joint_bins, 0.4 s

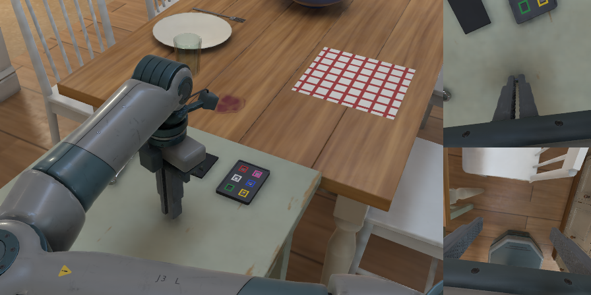R joints 94 -5 -62 58 78 -115 61, 672 80 199, 0 0 -100, 0 -100 0, 128. L joints 100 111 -94 111 88 -96 -14, 284 687 24, 0 0 -100, -24 -97 0, 7. Torso joints 540. Camera -208 339 666, 68 35 -64, 47 -88 2

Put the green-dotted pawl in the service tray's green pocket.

128 128 128 128 128 128 128 255 131 94 123 125 132 129 183 0 127
